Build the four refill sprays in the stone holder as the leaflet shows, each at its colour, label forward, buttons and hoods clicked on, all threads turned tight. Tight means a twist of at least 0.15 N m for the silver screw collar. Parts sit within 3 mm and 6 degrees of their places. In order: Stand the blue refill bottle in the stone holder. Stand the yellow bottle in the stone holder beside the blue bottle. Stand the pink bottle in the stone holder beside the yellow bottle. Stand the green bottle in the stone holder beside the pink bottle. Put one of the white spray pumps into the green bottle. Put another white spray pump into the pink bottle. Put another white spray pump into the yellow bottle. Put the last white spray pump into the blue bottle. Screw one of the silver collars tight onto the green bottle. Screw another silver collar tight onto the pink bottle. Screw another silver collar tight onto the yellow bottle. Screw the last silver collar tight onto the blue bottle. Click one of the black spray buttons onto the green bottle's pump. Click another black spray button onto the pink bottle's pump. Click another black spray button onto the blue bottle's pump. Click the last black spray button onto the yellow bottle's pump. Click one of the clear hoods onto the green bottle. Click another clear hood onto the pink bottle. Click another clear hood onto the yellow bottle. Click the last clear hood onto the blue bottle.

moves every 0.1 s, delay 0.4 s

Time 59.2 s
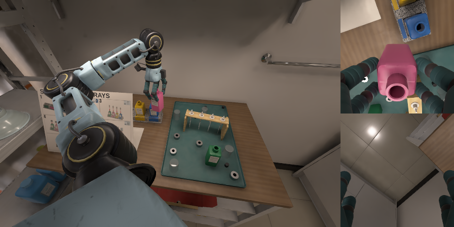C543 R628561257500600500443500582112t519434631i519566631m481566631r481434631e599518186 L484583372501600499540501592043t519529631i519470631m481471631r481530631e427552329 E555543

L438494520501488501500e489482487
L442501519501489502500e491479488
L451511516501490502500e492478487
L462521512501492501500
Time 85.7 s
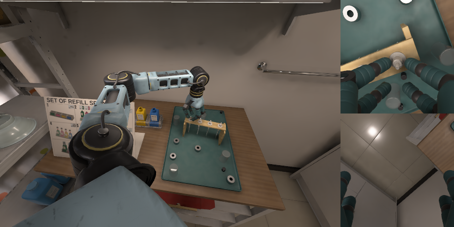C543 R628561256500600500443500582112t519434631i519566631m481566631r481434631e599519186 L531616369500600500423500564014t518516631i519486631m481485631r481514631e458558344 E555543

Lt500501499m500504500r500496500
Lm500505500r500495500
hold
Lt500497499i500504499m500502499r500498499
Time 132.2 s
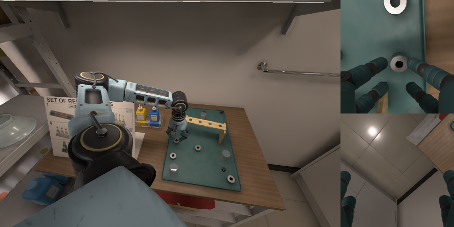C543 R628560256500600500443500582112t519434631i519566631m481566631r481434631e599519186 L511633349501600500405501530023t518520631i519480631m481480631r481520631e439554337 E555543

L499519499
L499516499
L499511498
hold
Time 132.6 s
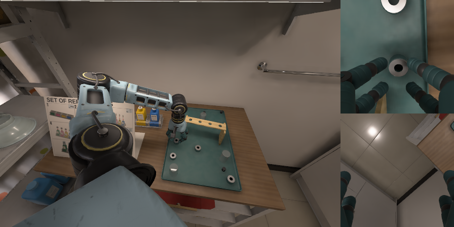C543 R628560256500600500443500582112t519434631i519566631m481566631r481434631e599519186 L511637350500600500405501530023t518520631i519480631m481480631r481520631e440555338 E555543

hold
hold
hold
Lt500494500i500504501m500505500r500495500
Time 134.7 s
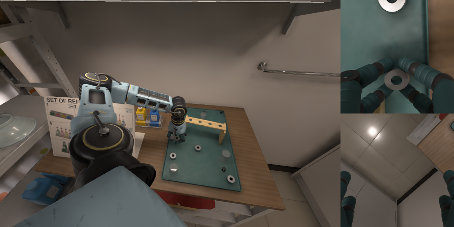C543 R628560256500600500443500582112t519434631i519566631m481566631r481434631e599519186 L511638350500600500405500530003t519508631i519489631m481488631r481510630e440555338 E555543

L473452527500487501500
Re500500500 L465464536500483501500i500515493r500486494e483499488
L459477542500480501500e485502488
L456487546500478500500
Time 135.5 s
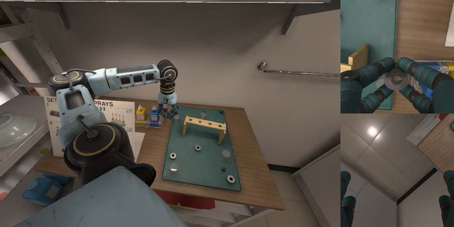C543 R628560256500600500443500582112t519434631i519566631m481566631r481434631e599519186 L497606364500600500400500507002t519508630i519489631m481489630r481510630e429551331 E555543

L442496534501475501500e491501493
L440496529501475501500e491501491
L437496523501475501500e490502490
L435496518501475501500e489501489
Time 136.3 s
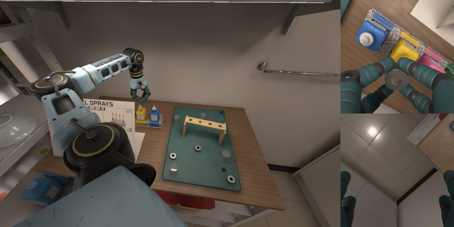C543 R628560256500600500443500582112t519434631i519566631m481566631r481434631e599519186 L460603390501600499412500452002t519508630i519489631m481489630r481510630e422551324 E555543

L437500502500478501500e495500493
L443503502500481501500
L455507501500485501500
L467510500501489501500
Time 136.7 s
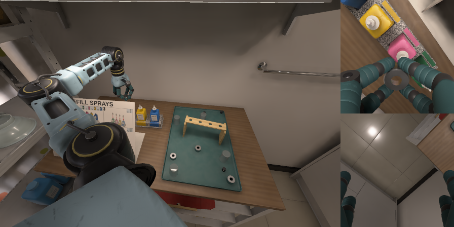C543 R628560256500600500443500582112t519434631i519566631m481566631r481434631e600519186 L435602394501600500432501427002t519508630i519489631m481489630r481510630e417551319 E555543

L480510500501493501500
L490506499
L496502499
hold
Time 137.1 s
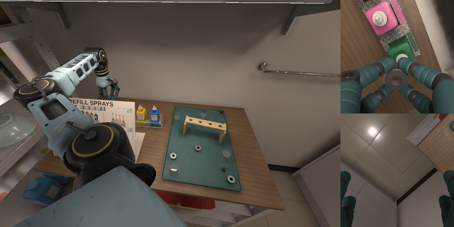C543 R628561256500600500443500582112t519434631i519566631m481566631r481434631e600519186 L420604394501600500446500416002t519508630i519489631m481489630r481510630e417551318 E555543

hold
hold
L505504495
L510509492
L511514491
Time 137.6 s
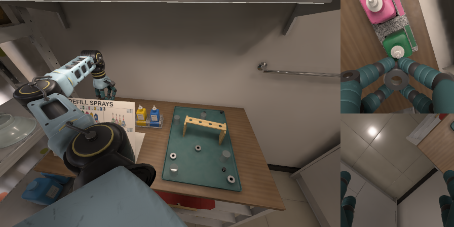C543 R628561256500600500443500582112t519434631i519566631m481566631r481434631e600519186 L416606395500600500450501413002t519508630i519489631m481489630r481510630e417552318 E555543

L508516493499500500500
L504517495
L502516497
L500511498500500500500
hold
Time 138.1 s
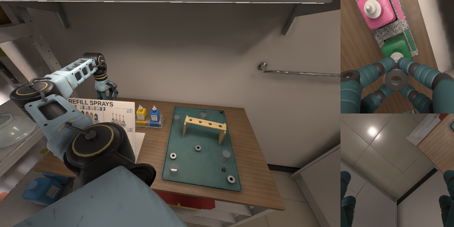C543 R628561256500600500443500582112t519434631i519566631m481566631r481434631e600519186 L419610393500600501450500413002t519508630i519489631m481489630r481510630e415552316 E555543

hold
hold
hold
L500501499
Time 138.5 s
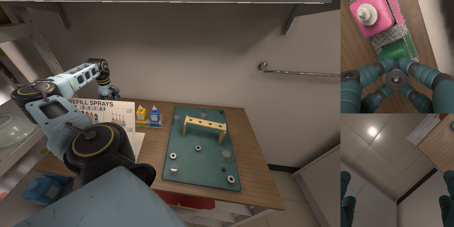C543 R628561256500600500443500582112t519434631i519566631m481566631r481434631e600519186 L419615392500600499450499413002t519508630i519489631m481489630r481510630e415552316 E555543

L500503499500501500500
L500504499500508500500
L500503499500517500500
L500500499500535500500
L500499499500550500500
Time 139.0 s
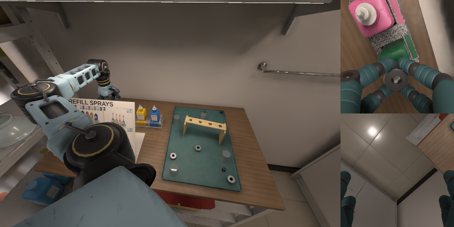C543 R628561256500600500443500582112t519434631i519566631m481566631r481434631e600519186 L419615392500600500450500413002t519508630i519489631m481489630r481510630e415552316 E555543

L500498499501561500500
L500499498501564500500
L500500498500565500500
L500501499500566500500
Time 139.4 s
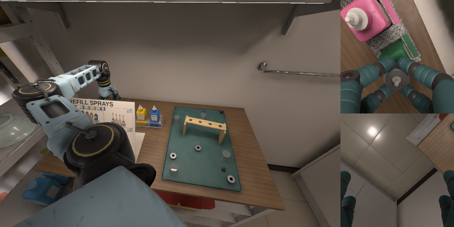C543 R628561256500600500443500582112t519434631i519566631m481566631r481434631e600519187 L419617392500600499435500424002t519508630i519489630m481489630r481510630e416552316 E555543

L500501499500566500500
L500500499500566500500t499490495r501487494
L500499498500566500500
L500499498500566500500
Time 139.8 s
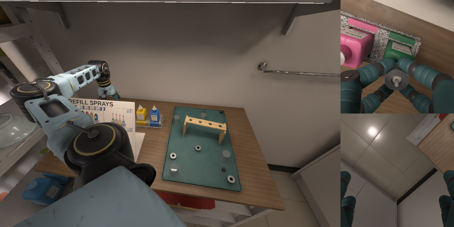C543 R628561256500600500443500582112t519434631i519566631m481566631r481434631e600519186 L419617392500600500401500488002t519508630i519489630m481489630r481510630e415551316 E555543

L500500498500566500500
L500500499500566500500
L500500499500566500500
L500500499501566500500t499492496m500515493r500486493
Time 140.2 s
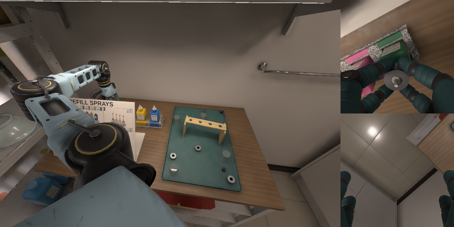C543 R628561256500600500443500582112t519434631i519566631m481566631r481434631e600519186 L419617392500600500428500570002t519508630i519489630m481489630r481510630e416550317 E555543

L499499498501566500500
L499499498500565500500
L500500498500565500500
L500500499500566500500
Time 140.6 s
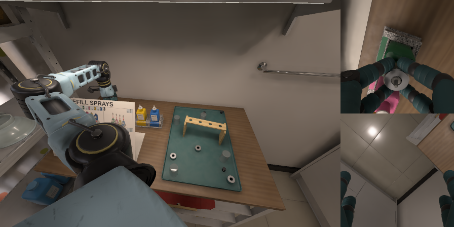C543 R628561256500600500443500582112t519434631i519566631m481566631r481434631e600519186 L420617393500600499489501599002t519508630i519489630m481489630r481510630e416549317 E555543

L500500499500566500500
L499500499500566500500
L499500498500566500500
L499500498500566500500
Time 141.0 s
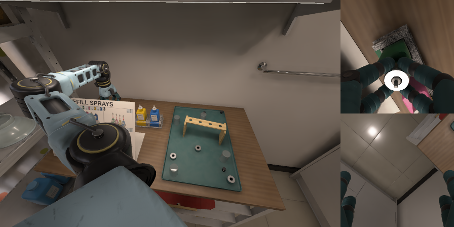C543 R628561256500600500443500582112t519434631i519566631m481566631r481434631e600519186 L419617392500600500570500571002t519508630i519489630m481489630r481510630e416548317 E555543

L499500498500566499500
L500500499500566499500
L500499499500566500500
L500499499500566500500
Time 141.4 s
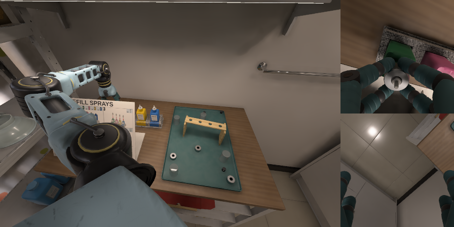C543 R628561256500600500443500582112t519434631i519566631m481566631r481434631e600519187 L419617393499600500599501510002t519508630i519489630m481489630r481510630e416548317 E555543

L499500499500566500500
L499500499500562500500
L500500498500544500500
hold
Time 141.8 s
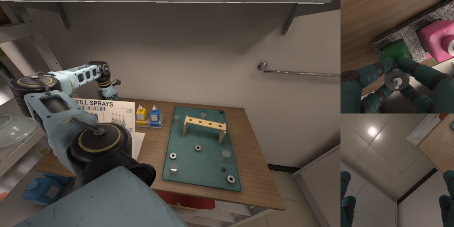C543 R628561256500600500443500582112t519434631i519566631m481566631r481434631e600519187 L419617392500600500577500436002t519508630i519489630m481489630r481510630e416548317 E555543

hold
hold
hold
Lt500493497i500511495m500511495r500490495
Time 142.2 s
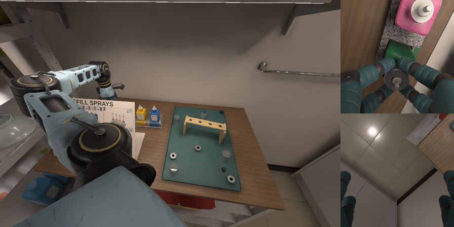C543 R628561256500600500443500582112t519434631i519566631m481566631r481434631e600519187 L419618393500600500516500401002t519508630i519489630m481489630r481510630e416547317 E555543

Lt500498500i500504499m500504499r500496499
Lt500501500i500499500m500499500r500501500
Lt500503500i500497500m500497500r500503500
Lt500505500i500495500m500495500r500505500
Lt499508500i500494500m500493500r500507500
L500499499t499509500i500493500m500492500r500508500
Lt499506500m500495500r500504500
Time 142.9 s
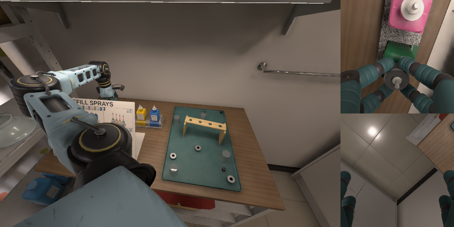C543 R628561256500600500443500582112t519434631i519566631m481566631r481434631e600519187 L419618392500600500510500401005t520509630i519488631m481487631r481512631e416547317 E555543

L500498499500497500500t500502501i500498500m500499500
L500499498500479500500t500500501i500501500
L499499499500458500500m500502501
L499499499500442500500i500501500
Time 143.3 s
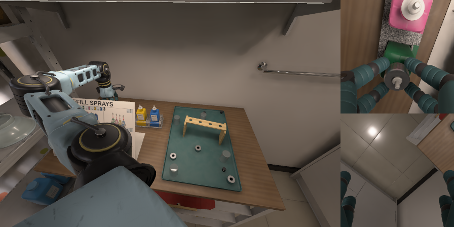C543 R628561256500600500443500582112t519434631i519566631m481566631r481434631e600519186 L420618392500600500510500401020t519518630i519482631m481481631r481518631e416547317 E555543

L499499499500436500500e501499500
L500499499501435500500
L500499499501435500500
L500498498500434500500
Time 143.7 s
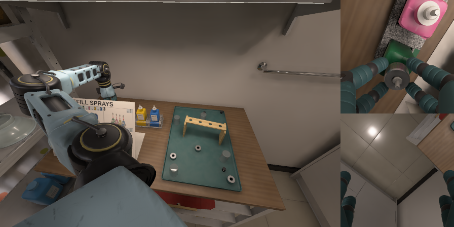C543 R628561256500600500443500582112t519434631i519566631m481566631r481434631e600519186 L419618392500600499548500412021t519519631i519482631m481481631r481519631e417546318 E555543

L500498498500434500500e501499502
L500498499500434500500
L500499499500435500500
L500499499500435501500
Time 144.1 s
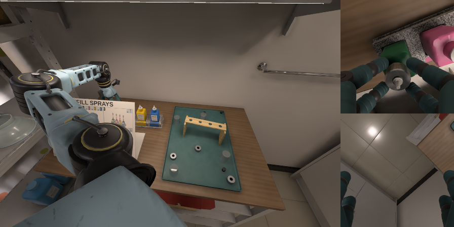C543 R628561256500600500443500582112t519434631i519566631m481566631r481434631e600519186 L419618393500600500593500462021t519519631i519482631m481482631r481519631e417546318 E555543

L499499498500435501500e501498500
L500499498500434500500
L500499499501434500500
L500499499501434500500
